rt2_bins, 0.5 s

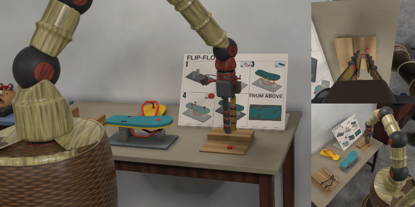R 414 -532 79, 0 -1 -100, -95 31 0, 15. Camera -1309 -463 723, 95 10 -30, 8 -99 -8

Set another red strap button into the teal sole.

0 147 212 154 128 128 128 239
